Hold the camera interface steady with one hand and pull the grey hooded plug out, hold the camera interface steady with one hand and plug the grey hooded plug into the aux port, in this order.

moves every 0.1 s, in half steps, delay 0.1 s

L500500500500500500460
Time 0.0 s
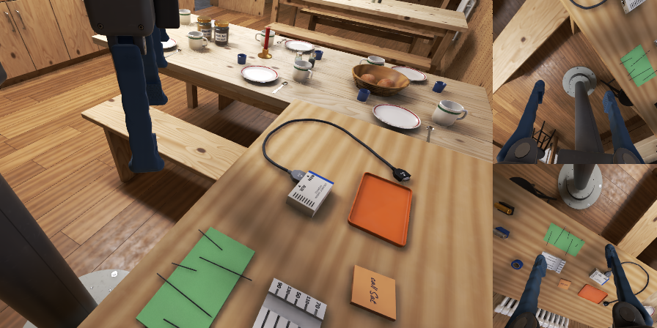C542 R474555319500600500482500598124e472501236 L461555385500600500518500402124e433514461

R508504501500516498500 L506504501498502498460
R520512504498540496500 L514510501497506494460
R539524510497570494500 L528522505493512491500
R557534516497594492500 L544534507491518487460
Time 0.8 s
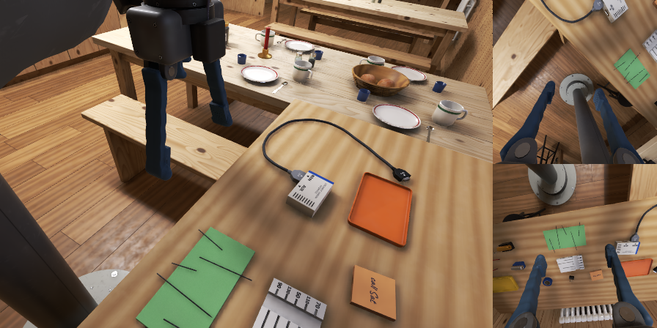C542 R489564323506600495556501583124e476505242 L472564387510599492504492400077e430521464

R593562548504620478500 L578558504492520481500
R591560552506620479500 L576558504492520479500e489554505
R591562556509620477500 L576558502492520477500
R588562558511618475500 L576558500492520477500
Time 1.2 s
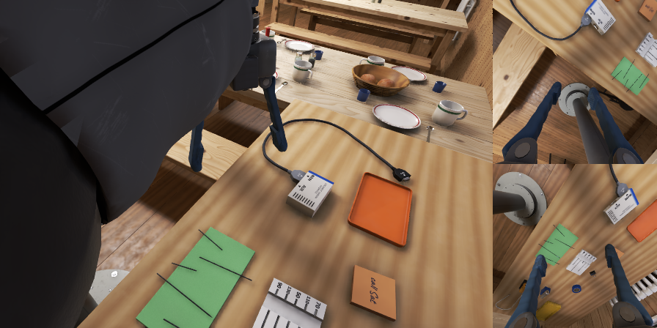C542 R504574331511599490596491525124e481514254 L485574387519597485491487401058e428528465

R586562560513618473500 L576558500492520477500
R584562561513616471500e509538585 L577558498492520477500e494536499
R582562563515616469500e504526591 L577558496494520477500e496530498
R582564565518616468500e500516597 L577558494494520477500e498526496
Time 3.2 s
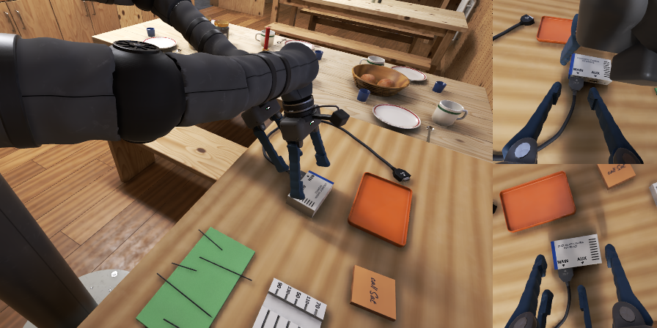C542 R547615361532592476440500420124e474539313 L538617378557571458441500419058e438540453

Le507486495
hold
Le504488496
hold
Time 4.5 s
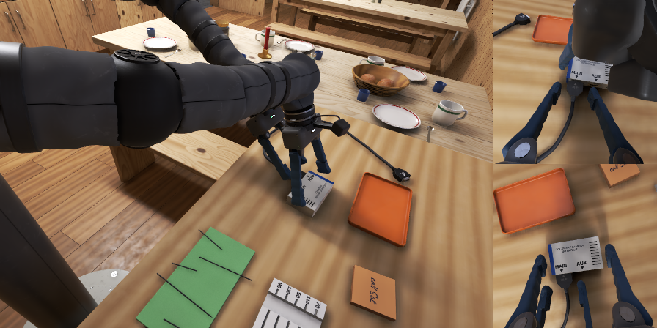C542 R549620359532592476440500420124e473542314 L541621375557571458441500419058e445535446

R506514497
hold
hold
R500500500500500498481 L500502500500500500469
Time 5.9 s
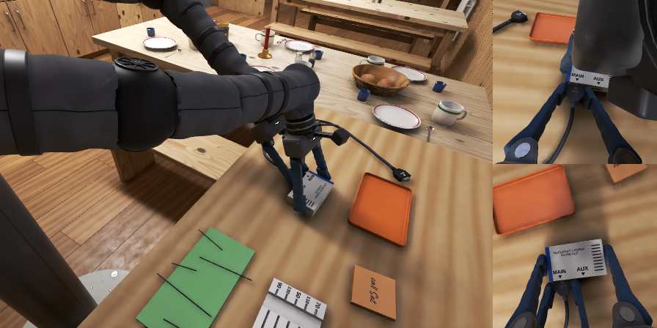C542 R550623358533591476441501420117e472544316 L544624373557571458441500419036e447536442

L487500509
L480498514
L476498516500498500500
L474498515
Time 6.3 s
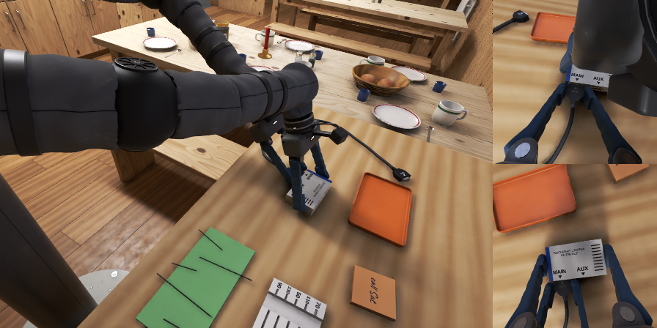C542 R549623359533592477442501418117e472544316 L543624375558570459441500419036e446537444

L474500515
L479500512500500502500
L491500507
hold
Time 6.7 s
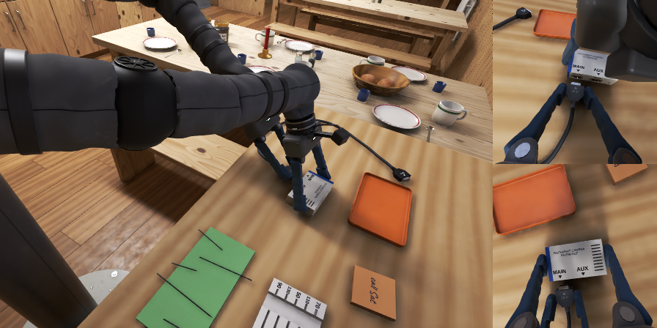C542 R550623358533591476441501419117e472544316 L539624377558570459442500419036e443537448

hold
hold
L489500489
L478502476
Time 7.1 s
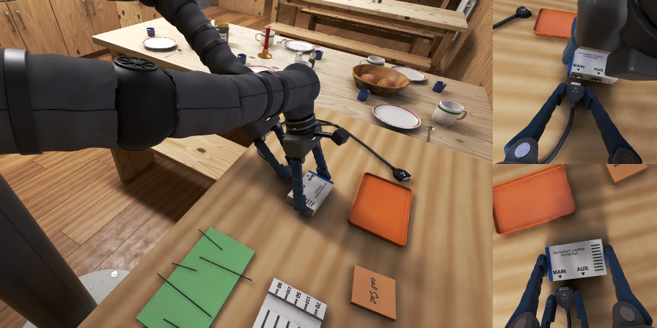C542 R550623358533591476441501420117e472544316 L539624377558571459442500418036e443536448

L470502461
L469500450
L479500453
L492500463
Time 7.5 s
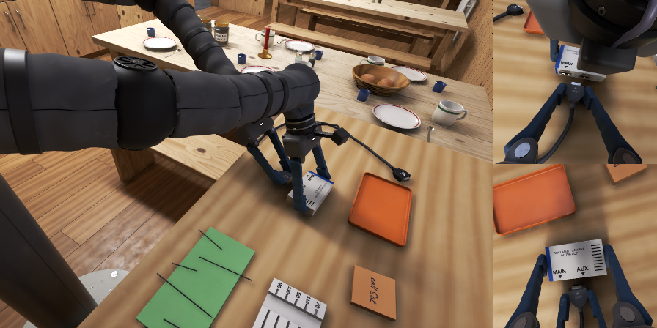C542 R550623358533591476441500420117e472544316 L534624370558571459442500418036e442539449

L504500478
L507500489
L507500495500498500500
L507500495
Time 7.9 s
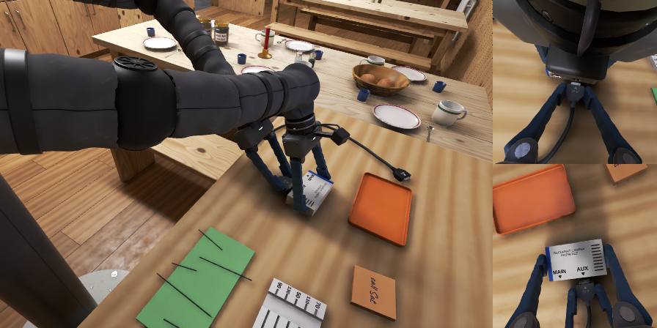C542 R550623358533591476441501420117e472544316 L534624367558571459442500418036e443541447

hold
hold
hold
hold
hold
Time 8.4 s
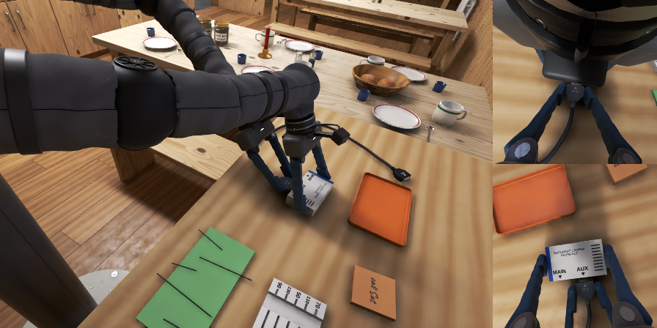C542 R550623358533591476441501419117e472544316 L534624366558571460443500418036e443541446

L502500498500504500500
L506500497500506500500
L509500495
L511500493
L511498493
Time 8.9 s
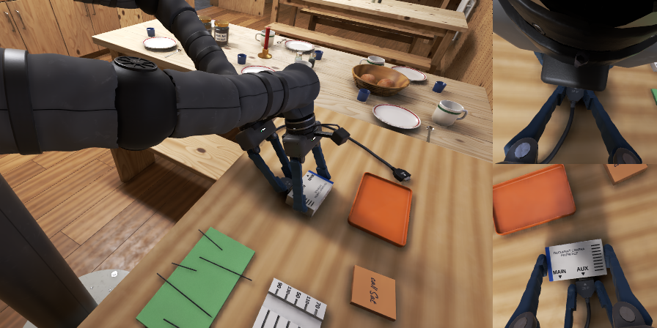C542 R550623358533591476441500420117e472544316 L535624366557571458441500420036e444540445

R498508500 L513498489
R496508502 L515498490
R491508505 L517498488
R489508509 L517498488
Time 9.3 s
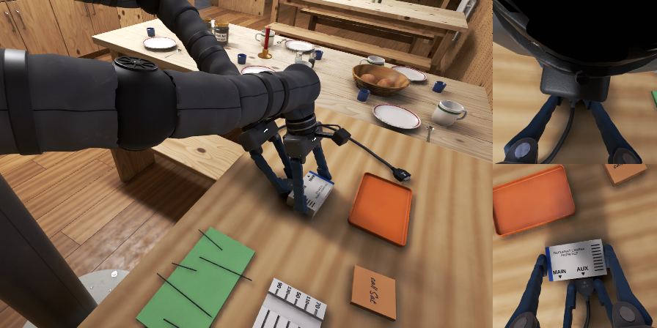C542 R551623358533591476441501420117e472544316 L536624365556571458441500420036e445540444

R487510511500500502500 L517498490
R485510512
hold
L513498493
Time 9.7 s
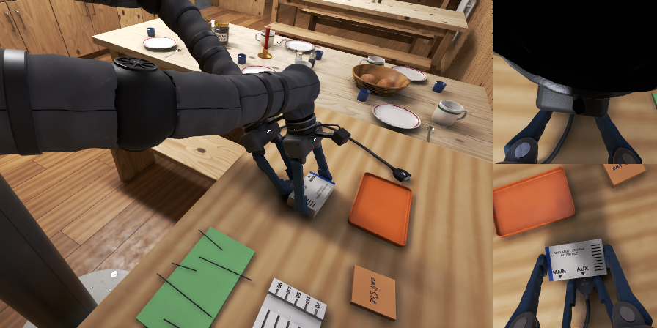C542 R551623358534591475440501420117e472544316 L537624364556571458440500420036e447539442

L511498495
R489510509 L506498497
R491510507 L502498502
R493510505 L495498506
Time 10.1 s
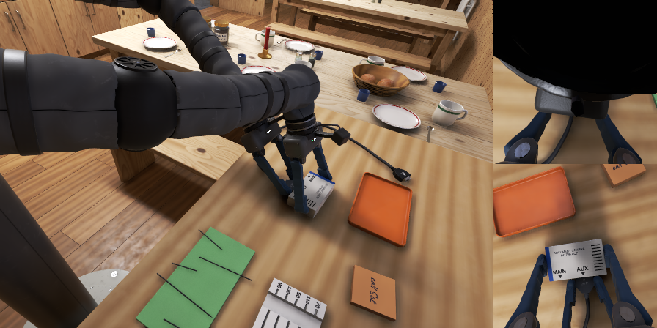C542 R551623358534591476440501420117e472544316 L537624363556571458440500420036e447539442

R496510504 L493498507
hold
L500498500
hold
hold
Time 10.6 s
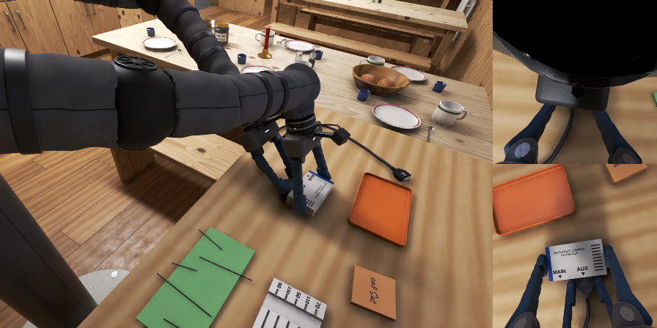C542 R550623358533591476440501420117e472544316 L537624364557571458441500419036e446540443

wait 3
L502498498
hold
hold
R498508500500500500510 L500498500500500500522
hold
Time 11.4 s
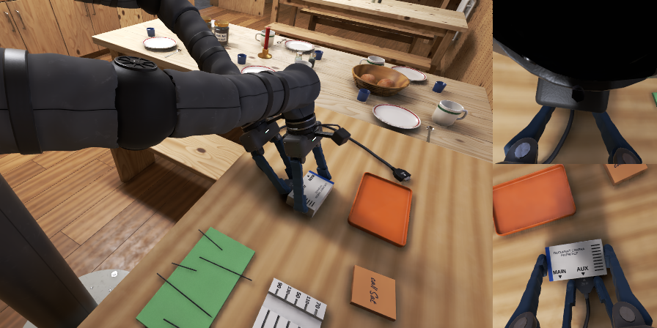C542 R550623358533591476441501419117e472544316 L537624364557571458441500420036e446540443

hold
hold
L500498500
L500502502
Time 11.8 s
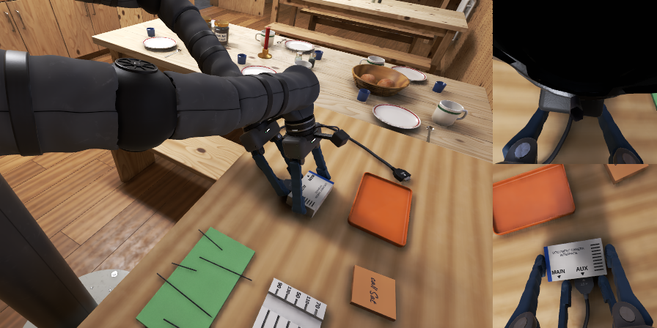C542 R550624358533592476441500420124e472544316 L537623364557571458441500420059e446539443

L500500502
R498492502 L493494505
R494480503 L487484511
R488462503 L476472520
R480450502e526458461 L467460527
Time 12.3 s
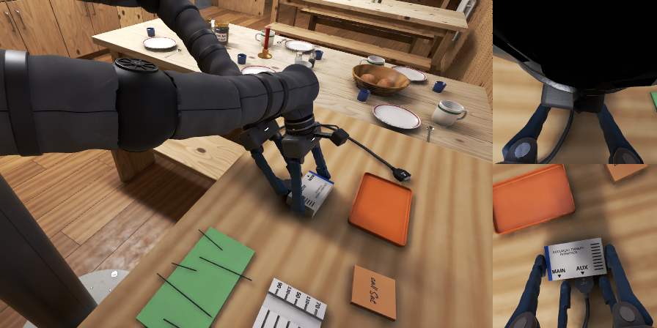C542 R550623358533591476441501420124e472544315 L536622365557571458441500419058e445539444

R475440491e532446447 L458452536
R470434483 L451444541
R469432469 L447444545
R468434462 L447444547
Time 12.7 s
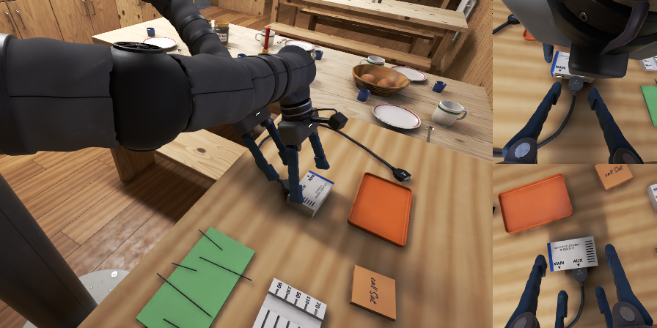C542 R546614358534591476441501419124e478536306 L530615370557571458441500419058e440534453

R470442457 L449448545
R473450455 L455454543
R478460457 L462460536
R482468464 L469468531
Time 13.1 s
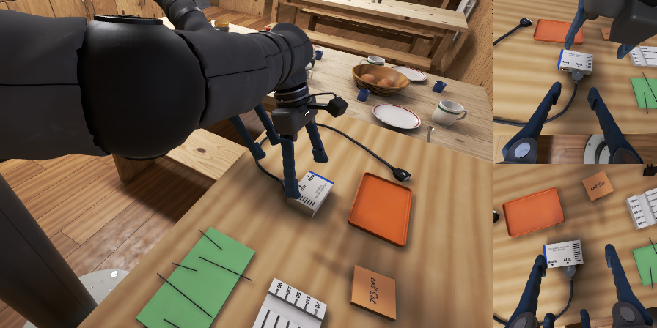C542 R541603351534591477441501419124e482527293 L521605378557571459441501419058e431527462

R487478472 L476476522
R492486481 L484486516
R495492489 L491492509
hold
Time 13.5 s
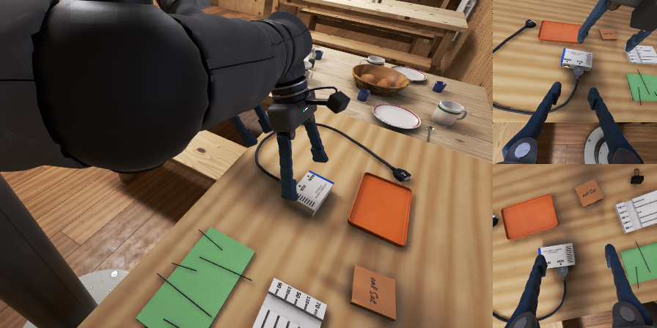C542 R538599346533591477441501419124e483523286 L516601383557571458441500419058e426524467

hold
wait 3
L500502500
hold
hold
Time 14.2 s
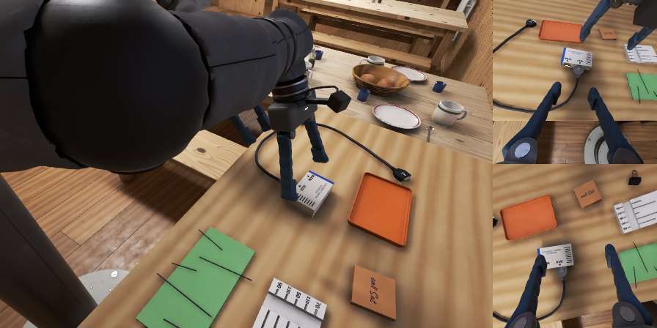C542 R538598345533591476441500420124e483523286 L516600383557571458441500420058e425523467

hold
hold
hold
hold
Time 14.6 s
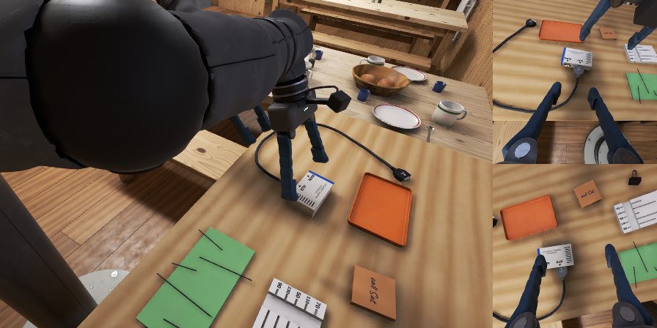C542 R538598345533591476441500420124e483523286 L516600383557571458441500420058e425523467

hold
hold
hold
hold
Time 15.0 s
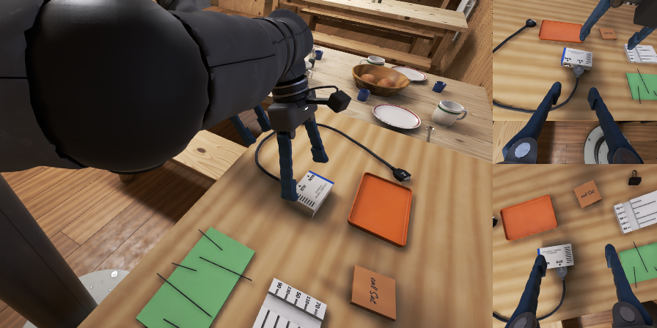C542 R538598345533591476441500420124e483523286 L516600383557571458441500420058e425523467

done
